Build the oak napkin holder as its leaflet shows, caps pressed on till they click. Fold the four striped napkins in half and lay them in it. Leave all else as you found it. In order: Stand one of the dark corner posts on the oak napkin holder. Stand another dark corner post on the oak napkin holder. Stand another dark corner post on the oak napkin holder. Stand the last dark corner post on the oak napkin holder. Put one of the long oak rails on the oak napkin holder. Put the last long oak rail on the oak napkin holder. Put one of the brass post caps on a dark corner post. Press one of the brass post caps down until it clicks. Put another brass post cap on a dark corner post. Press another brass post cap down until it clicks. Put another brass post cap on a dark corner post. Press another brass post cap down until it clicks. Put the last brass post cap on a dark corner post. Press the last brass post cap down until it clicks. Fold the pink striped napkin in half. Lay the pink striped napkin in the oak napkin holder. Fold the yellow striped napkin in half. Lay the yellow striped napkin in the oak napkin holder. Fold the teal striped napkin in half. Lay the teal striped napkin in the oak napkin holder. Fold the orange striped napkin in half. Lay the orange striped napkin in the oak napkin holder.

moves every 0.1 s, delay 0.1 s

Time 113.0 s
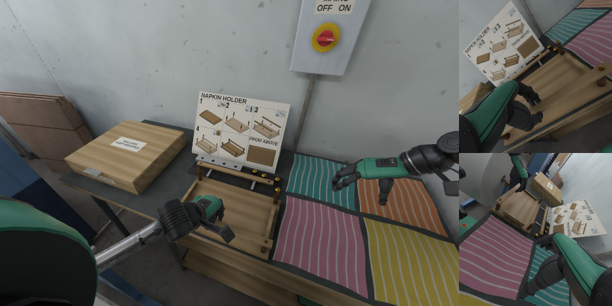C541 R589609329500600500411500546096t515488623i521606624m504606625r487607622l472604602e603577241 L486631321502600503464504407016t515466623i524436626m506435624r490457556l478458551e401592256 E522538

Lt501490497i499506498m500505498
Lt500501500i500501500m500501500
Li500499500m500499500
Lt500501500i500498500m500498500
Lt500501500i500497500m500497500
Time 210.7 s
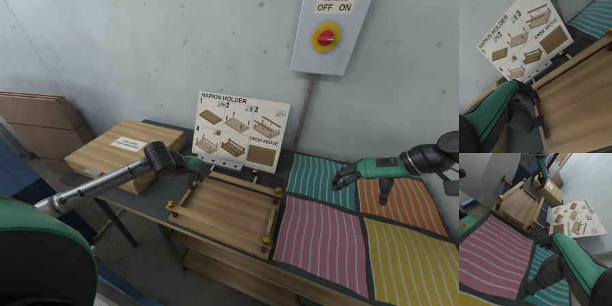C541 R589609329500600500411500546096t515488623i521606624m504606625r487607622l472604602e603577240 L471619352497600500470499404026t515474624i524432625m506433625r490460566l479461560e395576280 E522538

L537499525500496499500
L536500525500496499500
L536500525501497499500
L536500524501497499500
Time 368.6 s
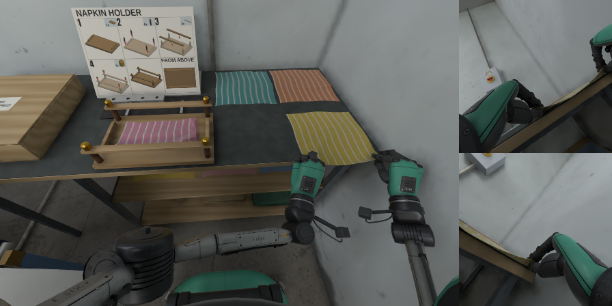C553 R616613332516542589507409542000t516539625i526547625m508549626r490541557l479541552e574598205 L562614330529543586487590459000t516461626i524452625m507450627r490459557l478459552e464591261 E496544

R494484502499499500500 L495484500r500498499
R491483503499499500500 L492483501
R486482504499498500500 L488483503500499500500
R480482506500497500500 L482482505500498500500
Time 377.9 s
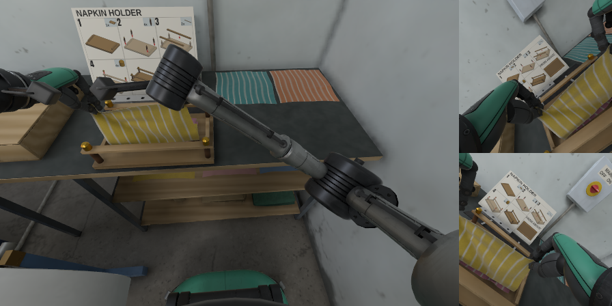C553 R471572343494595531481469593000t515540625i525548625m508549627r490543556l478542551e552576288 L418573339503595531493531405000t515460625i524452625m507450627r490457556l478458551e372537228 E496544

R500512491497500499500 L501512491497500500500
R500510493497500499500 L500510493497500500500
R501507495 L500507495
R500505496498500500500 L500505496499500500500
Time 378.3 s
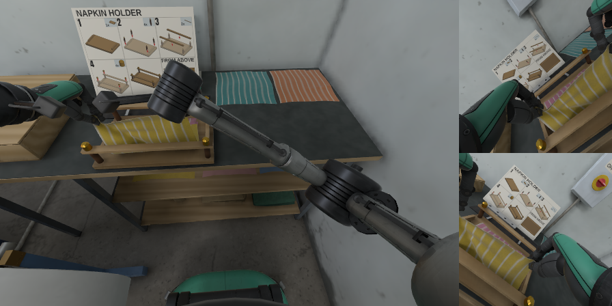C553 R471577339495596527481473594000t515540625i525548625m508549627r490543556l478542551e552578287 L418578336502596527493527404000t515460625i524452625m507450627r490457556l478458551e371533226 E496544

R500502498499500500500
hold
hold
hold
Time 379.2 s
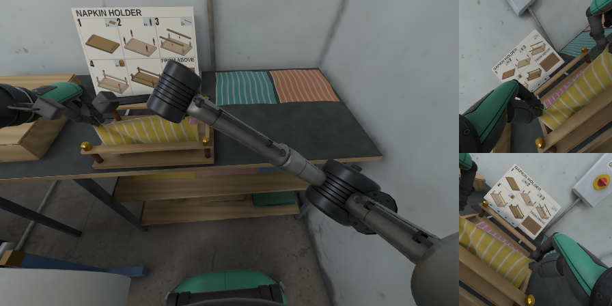C553 R471577339495596527481473594000t515540625i525548625m508549627r490543556l478542551e552578287 L418577335502596527493527404000t515460625i524451625m507450627r490457556l478458551e371532226 E496544

R500481509503500501500 L499481509504500500500
R500480509504500501500 L499480510504500500500
R500480510504500501500 L499480510504500500500
R500480510504500501500 L500480510504500500500
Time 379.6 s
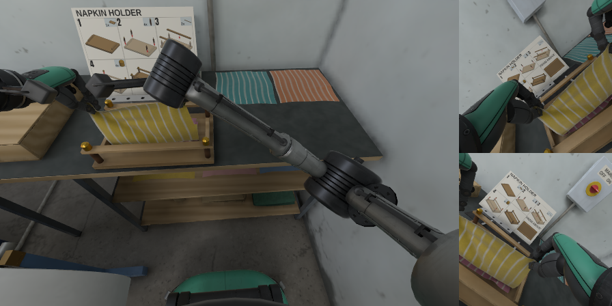C553 R470569343493595531481468593000t515540625i525548625m508549627r490543556l478542551e551574289 L418570339503595532493532405000t515460625i524452625m507450627r490457556l478458551e372536227 E496544

R499480510504500501500 L499480510504500500500
R499480510504500500500 L499480511504500500500
R500480510504500500500 L499480511504501500500
R500481510504500501500 L499481512504501499500
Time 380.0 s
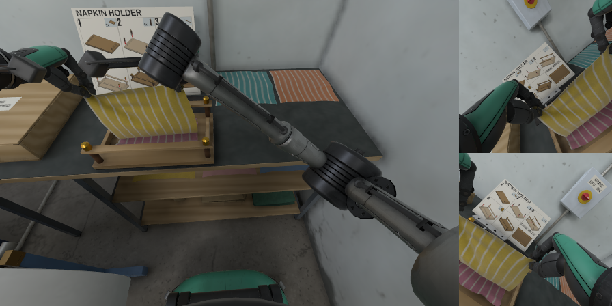C553 R470561347493593536481463591000t515540625i525548625m508549627r490543556l478542551e550571292 L417562344503593537493537407000t515460625i524452625m507450627r490457556l478458551e372540230 E496544

R500482511504501501500 L499482512504500499500
R499482511504501501500 L500482512504500500500e503508512
R499482512504501501500 L500482513505501500500
R499482513504500501500e499488506 L499483514505501500500
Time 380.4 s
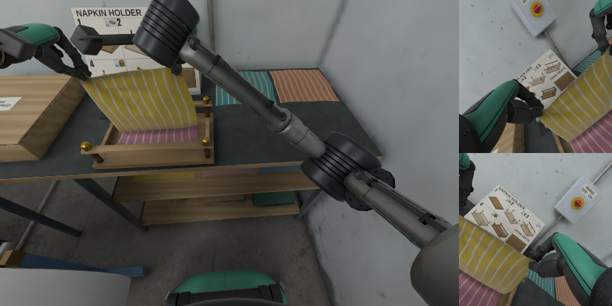C553 R470554352492591541482458589000t515540625i525548625m508549627r490543556l478542551e548567294 L417554349504591541493542409000t515460625i524452625m507450627r490457556l478458551e374545235 E496544

R500485513504500501500 L499485515504500500500
R500489513503500501500 L499489515503500500500
R500494513502501501500 L499493514503500500500
R499497513502500501500 L499497513
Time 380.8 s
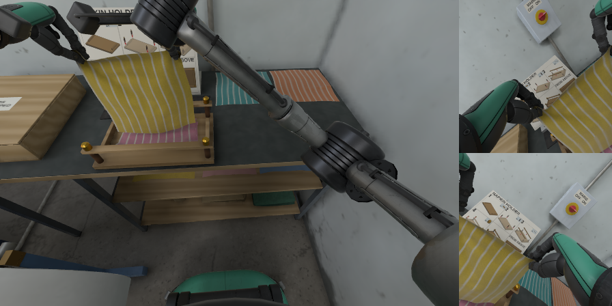C553 R470548358491589546483453587000t515540625i525548625m508549627r490543556l478542551e548563296 L417548355504589546492546412000t515460625i524452625m507450627r490457556l478458551e376549241 E496544

R499500513502500500500 L499500513502500500500
R499501513 L499501513
R499501512501500500500 L499501513
R500501511501500501500 L500501511501500500500
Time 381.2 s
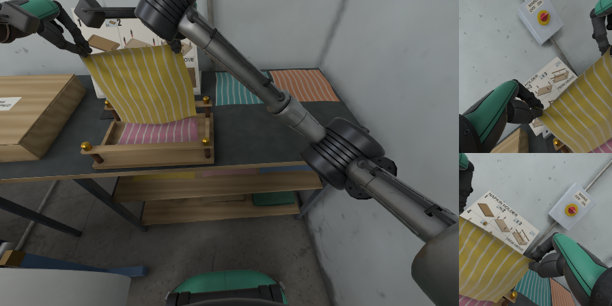C553 R469547363491588548484452586000t515540625i525548625m508549627r490543556l478542551e547562296 L416548361505587548492549413000t515460625i524452625m507450627r490457556l478458551e378552246 E496544

R500501509 L500501509502500500500
R500501507501500500500 L500500506
R500500505 L500500504
R500500502501500500500 L500500502
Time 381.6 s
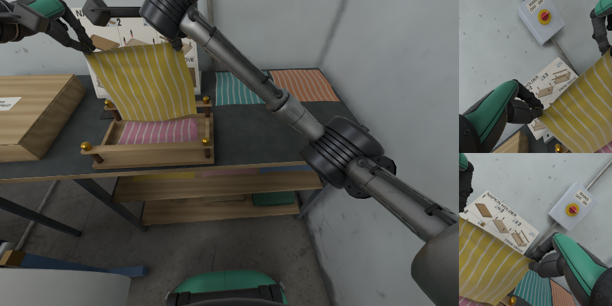C553 R469548367491587548484451586000t515540625i525548625m508549627r490543556l478542551e546561296 L416548365505587550492550414000t515460625i524452625m507450627r490457556l478458551e380553249 E496544

hold
L500499500
hold
hold
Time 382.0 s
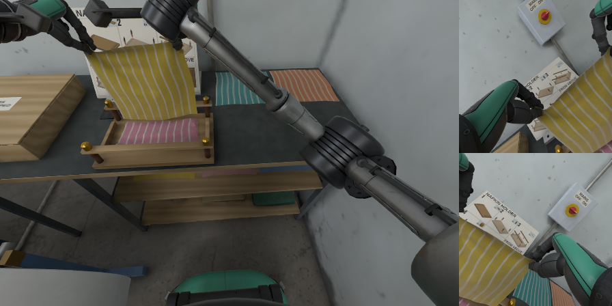C553 R469548368491587549484450585000t515540625i525548625m508549627r490543556l478542551e547561296 L416548365505587550492550414000t515460625i524452625m507450627r490457556l478458551e380554250 E496544

hold
hold
R500499500
hold
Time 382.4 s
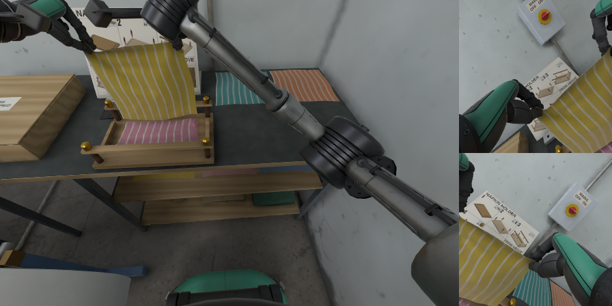C553 R469548368491587549484450585000t515540625i525548625m508549627r490543556l478542551e547561296 L416548365505587550492550414000t515460625i524452625m507450627r490457556l478458551e380554250 E496544

hold
R500501499 L500501499
R500502499 L500502499499500500500
R500504499499500500500 L500504499
R501506498 L500505498499500500500
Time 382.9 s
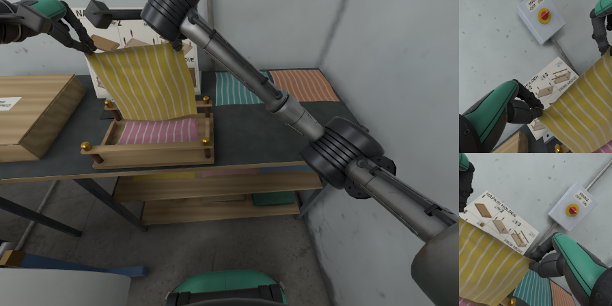C553 R469548368491587549484450585000t515540625i525548625m508549627r490543556l478542551e547562296 L416549365505587549492549413000t515460625i524452625m507450627r490457556l478458551e380554250 E496544

R501507497498500500500 L500507497498500500500
R501507496498500499500 L501506495
R500506495498499499500 L501506494498500500500
R500506494498499500500 L500506494498500500500
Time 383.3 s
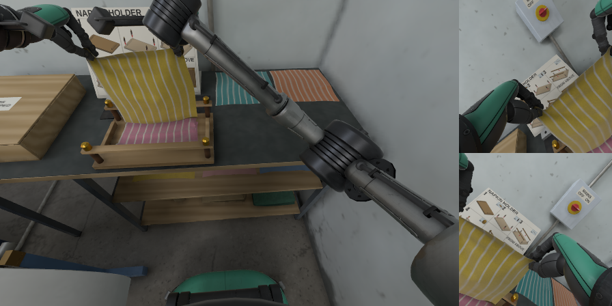C553 R469551367491588547484453586000t515540625i525548625m508549627r490543556l478542551e547563296 L416552364505588547492548412000t515460625i524452625m507450627r490457556l478458551e379554248 E496544

R500505494498500500500 L500506494498500500500
R500506494498500500500 L501506494498499500500
R500507494498500499500 L501506493497499500500
R501507494497499499500 L501507493
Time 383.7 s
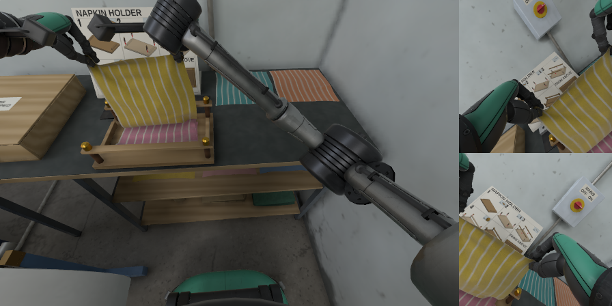C553 R469554364491589544483455588000t515540625i525548625m508549627r490543556l478542551e547564295 L416555361504589545493545411000t515460625i524452625m507450627r490457556l478458551e379553246 E496544

R500507494 L501507493498500501500
R500507493498500500500 L500508492497500501500
R500507492497500499500e503502500 L500507492497500500500
R501507492e503501500 L500507492497500500500
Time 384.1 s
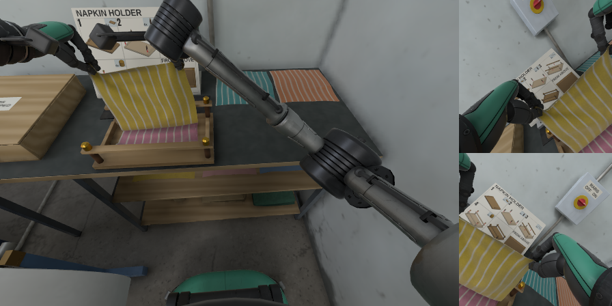C553 R469557361492591541482458589000t515540625i525548625m508549627r490543556l478542551e548566294 L416558358503591541493542409000t515460625i524452625m507450627r490457556l478458551e378553244 E496544

R501508493497500500500 L501508492497500500500
R501508493497500500500 L501508492497500500500
R500507494 L501507493
R500504496499499499500 L500504495499499500500
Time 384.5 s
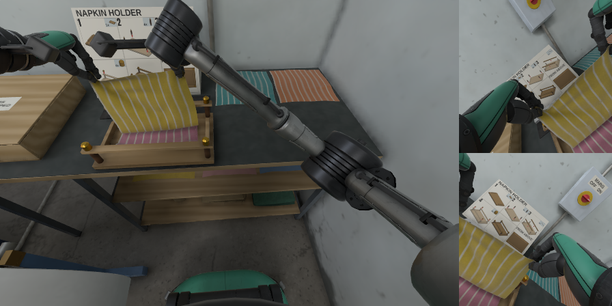C553 R469561358492592538482462591000t515540625i525548625m508549627r490543556l478542551e549567294 L417561355504592538493538408000t515460625i524452625m507450627r490457556l478458551e377551242 E496544

R500502498 L500502497
R501501499499500500500 L500500499499500500500
hold
hold
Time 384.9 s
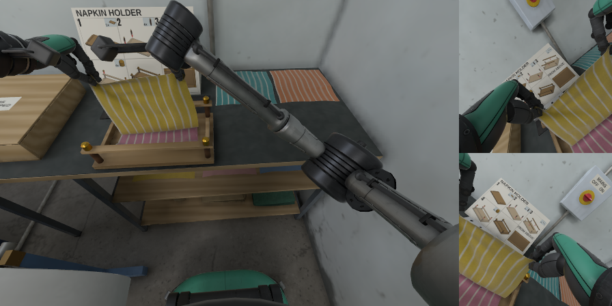C553 R469562357492593537481463591000t515540625i525548625m508549627r490543556l478542551e549568293 L416562354503593537493537407000t515460625i524452625m507450627r490457556l478458551e376551241 E496544

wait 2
R500499500
L500500499
R500501498 L501502498
R500504495499500500500 L501504496499500501500
R501507492498500499500 L501507493498500501500
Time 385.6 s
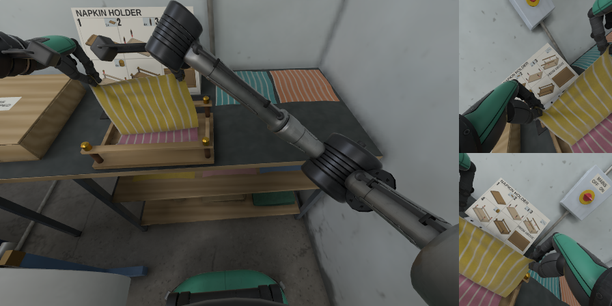C553 R469562357492593536481463591000t515540625i525548625m508549627r490543556l478542551e549568293 L417563353503593537493537407000t515460625i524452625m507450627r490457556l478458551e376551240 E496544

R501509491497500499500 L501509490497500500500
R501509490497500499500 L501509490497500500500
R500509490497500499500 L500508490497500500500
R500509490 L501509490497500500500
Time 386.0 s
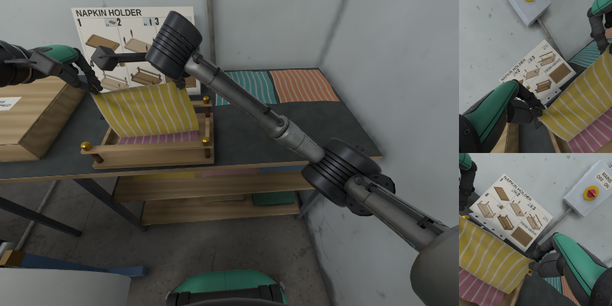C553 R470566353493594533481466592000t515540625i525548625m508549627r490543556l478542551e549570292 L417566350503594533493534406000t515460625i524452625m507450627r490457556l478458551e375549238 E496544

R500510490497500500500 L501509490497500500500
R501510490497500500500 L501510490497500500500
R501509490497500500500 L501509490497500500500
R501509490497500499500 L501509490497501500500
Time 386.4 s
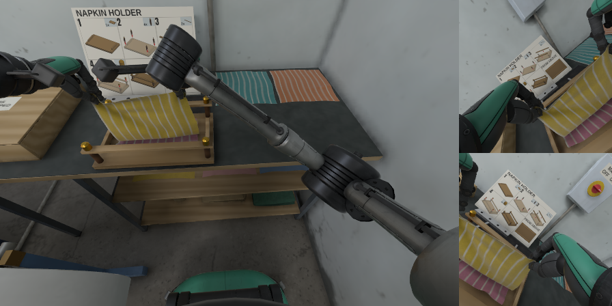C553 R470570349494595530481470593000t515540625i525548625m508549627r490543556l478542551e550572291 L417570345502595530493530405000t515460625i524452625m507450627r490457556l478458551e374547235 E496544

R501509490497499499500 L501509490497501500500
R500509490497499499500 L500509490
R500509490 L500509490497500500500
R500509490497500499500 L501509490
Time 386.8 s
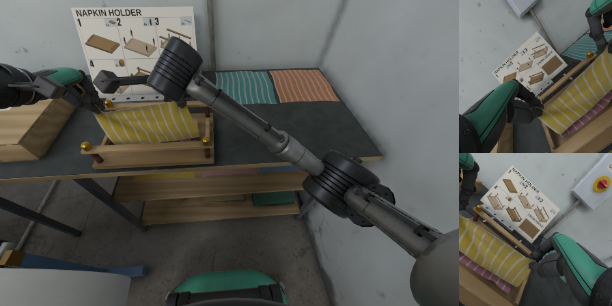C553 R470574345494597526480474594000t515540625i525548625m508549627r490543556l478542551e550575289 L417574341503596526492527404000t515460625i524452625m507450627r490457556l478458551e373543231 E496544

R501509490497500499500 L501509490497501500500
R501509490497499500500 L501509490497501500500
R501509491498499500500 L500509490497501501500
R501507493498499499500 L501507492498500501500
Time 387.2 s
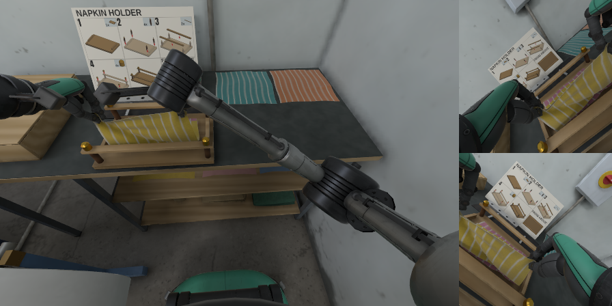C553 R470578340495597522479477595000t515540625i525548625m508549627r490543556l478542551e551577287 L418578337503597522491522403000t515460625i524451625m507450627r490457556l478458551e372539229 E496544

R500505494498500499500 L500505494498500500500
hold
hold
hold
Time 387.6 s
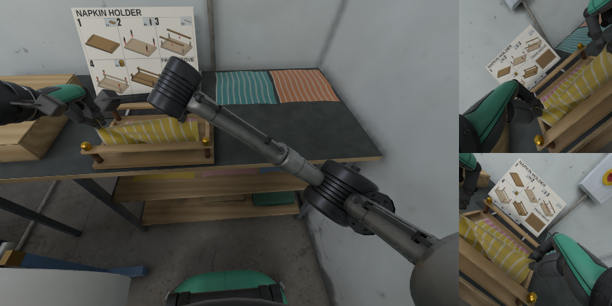C553 R470580338496598520479479595000t515540625i525548625m508549627r490543556l478542551e551578286 L418580335502598520491520403000t515460625i524451625m507450627r490457556l478458551e372537227 E496544

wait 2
R501501502 L500501501
R500502505500499500500e504498502 L500502504
R500504509 L500504507501499500500
R500505511501499500500 L500505509
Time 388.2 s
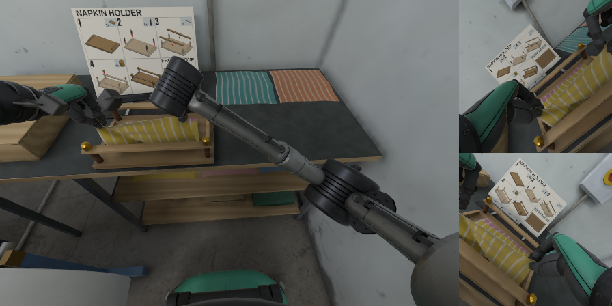C553 R470580340495598520478479595000t515540625i525548625m508549627r490543556l478542551e551578287 L418581336502598520491520402000t515460625i524451625m507450627r490457556l478458551e372538228 E496544

R501506512501499501500 L500506509501499500500
R500506512501499501500 L500506510501499500500
R500506512501499500500 L500506510501499500500
R500506511501499500500 L499507509501499500500
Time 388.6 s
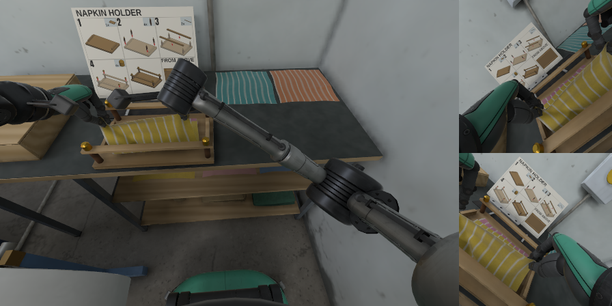C553 R470583345495598521477478595000t515540625i525548625m508549627r490543556l478542551e552578287 L418583340502598522493522403000t515460625i524451625m507450627r490457556l478458551e373544231 E496544

R500508511 L499507509501498500500
R500509510500499500500 L500508508
R500509510500498500500 L500509508
R500508509 L499509508500499501500
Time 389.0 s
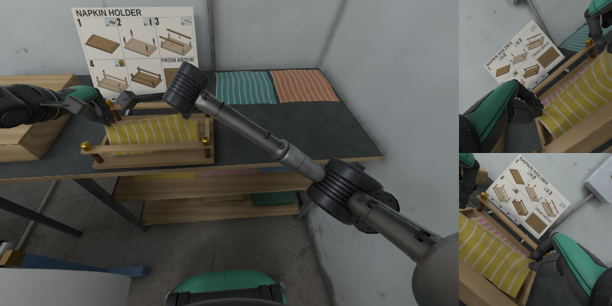C553 R470586349495598521475478594000t515540625i525548625m508549627r490543556l478542551e553578287 L417587344502597522495522403000t515460625i524451625m507450627r490457556l478458551e374550234 E496544

R500509509 L500509508
R500509509 L500509508
R500509510500499500500 L500509508500499500500
R499509510 L499508508
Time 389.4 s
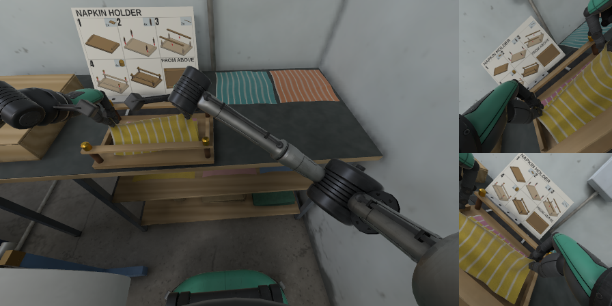C553 R470590353494598521475478594000t515540625i525548625m508549627r490543556l478542551e553578287 L417591347501598522495522403000t515460625i524451625m507450627r490457556l478458551e376555237 E496544

R499509509 L499508508
R500509508500499500500 L500509507500499500500
R500508506 L500509506
R500508505 L500508505
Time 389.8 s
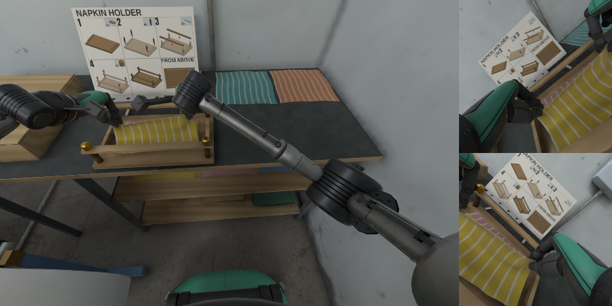C553 R470594357494598521473478594000t515540625i525548625m508549627r490543556l478542551e552578287 L417594350501598522497522402000t515460625i524451625m507450627r490457556l478458551e378558239 E496544

R500507504 L500507504
R500507504 L500507503
R500508504500499500500 L500507503
R500508504 L500508504500499500500
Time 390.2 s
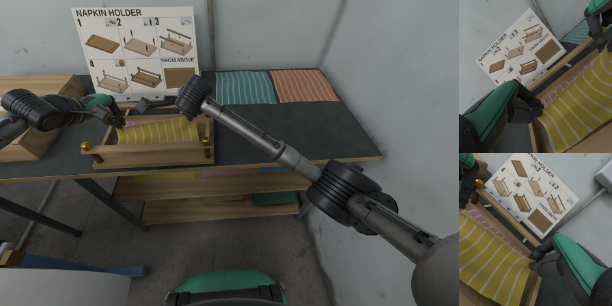C553 R470597359494598521473478594000t515540625i525548625m508549627r490543556l478542551e552578287 L417598352501598522497522402000t515460625i524451625m507450627r490457556l478458551e380561240 E496544

R500508504 L500508504
R500507504 L500508504
R500507504 L500507503
R500508504499500500500 L500507503499500500500
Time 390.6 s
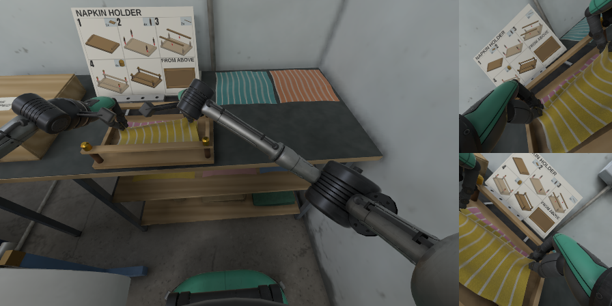C553 R470601361494598521472478594000t515540625i525548625m508549627r490543556l478542551e552579286 L417601354501598522498522402000t515460625i524451625m507450627r490457556l478458551e381563241 E496544

R500508504 L500507504
R500507504 L500507504
R500506503 L499506503
R500504502e502498502 L500505502
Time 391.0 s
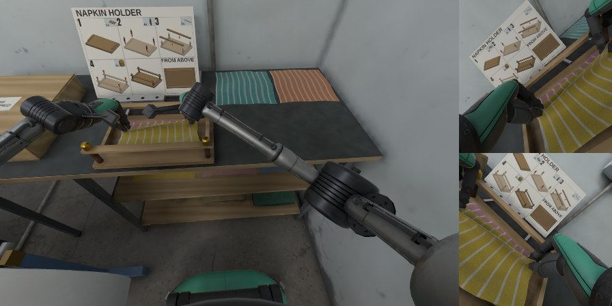C553 R470604362494598520472479594000t515540625i525548625m508549627r490543556l478542551e551579286 L417604355501598521498521402000t515460625i524451625m507450627r490457556l478458551e382565243 E496544

R500502501
hold
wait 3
R500500500501500500500 L499499501501500500500
R500499501502500501500 L499499502502501500500
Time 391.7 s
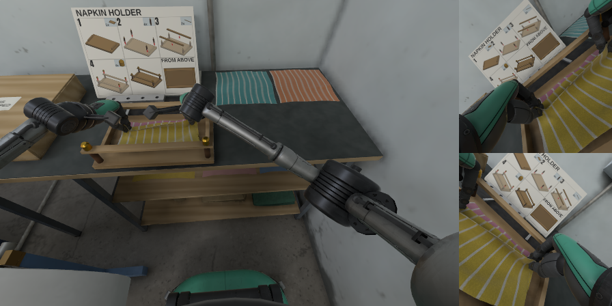C553 R469605363494598520472479594000t515540625i525548625m508549627r490543556l478542551e552578287 L417605355501598521498521402000t515460625i524451625m507450627r490457556l478458551e383565243 E496544

R500499501504501501500 L499499504504501500500
R500499502505502501500 L499499505505502500500
R500499502505502501500 L499499506505502500500
R501498502505502502500 L499499506505502500500
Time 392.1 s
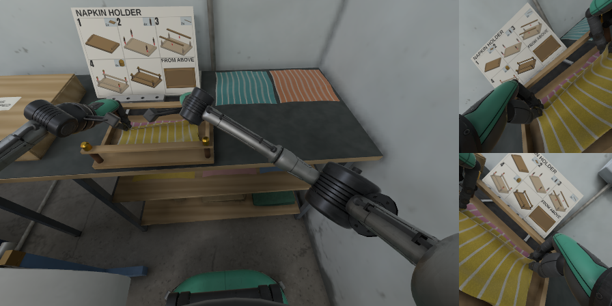C553 R469605363493597525474474593000t515540625i525548625m508549627r490543556l478542551e552579286 L416605357501597525496526403000t515460625i524451625m507450627r490457556l478458551e383566243 E496544

R500499502505502502500 L500499506506502500500
R500499502505502501500 L499499505506502499500
R500500501504502501500 L499499504505501499500
R500500501504501501500 L499499503503501500500
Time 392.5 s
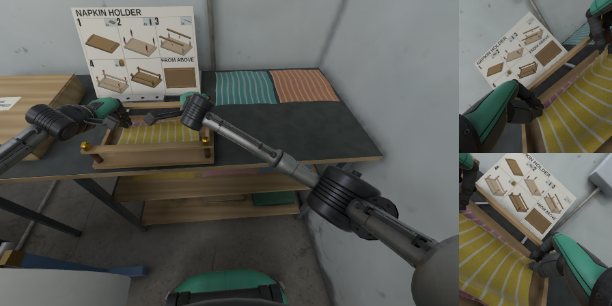C553 R469604365492595532477467592000t515540625i525548625m508549627r490543556l478542551e552580285 L416605360503594533493533406000t515460625i524451625m507450627r490457556l478458551e383566242 E496544

L500500502
L500500501501500500500
hold
hold
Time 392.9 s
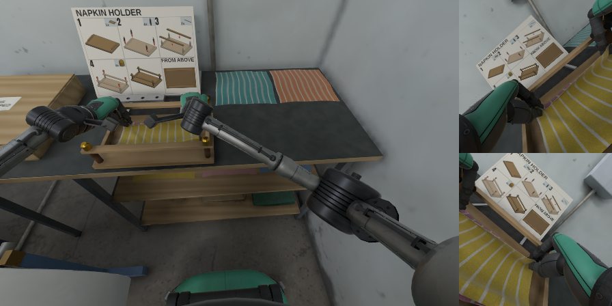C553 R469604365491593535479464591000t515540625i525548625m508549627r490543556l478542551e553581284 L416604361503594535492535407000t515460625i524451625m507450627r490457556l478458551e383567242 E496544

Rt502524490m497487493
Rt501517493i497496498m497493495r500499502l500499501 Lt501483493i498505498m498507495r500501502l501501501
Rt500502498i498506500m499505498r500498506l501499503 Lt500497497i500494500m499496497r500502506l500501503
Rt500491499i500513501m501514499l501498507 Lt500508499i501485501m500488498r500501506l501502504
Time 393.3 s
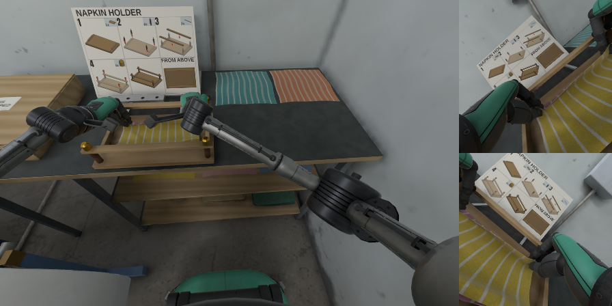C553 R469604365491593535478464591000t515541625i525549625m505549626r490542557l478541551e553581284 L416604361503593536493536407000t515460625i524451625m506450627r490458557l478459552e383567242 E496544

Rt500488500i499514500m501514500l500498505 Lt500510499i501486500m501487499r500502508l501502507
Rt500488501i499512500m501512500r500500502l500499502 Lt500512501i499489500m500489501r500501505l501502505
Rt500495501i499505500m500504501r500500502l500500502 Lt500505501i499497500m500496501l500501504
Rm500501500 Lt500501500r500500501
